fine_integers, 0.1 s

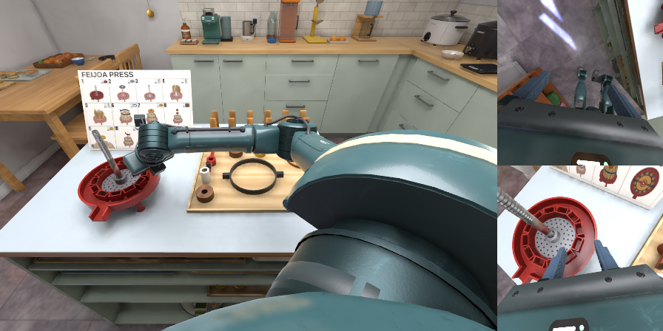R 602 -224 112, 67 -4 -74, -7 -100 0, 53. L 413 225 341, 0 0 -100, 0 -100 0, 110. Base. Head -50 41. Camera 84 -64 514, 49 -58 -66, -76 -65 0
60227,-22431,11157,29114,-979,11158,5251,41267,22521,34122,31410,5,-6,11000,0,0,0,-8693,7171

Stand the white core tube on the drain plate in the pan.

56823,-27542,11552,28481,-3042,10806,5251,41280,22538,34149,31416,5,4,11000,-16,-16,1,-8674,7168
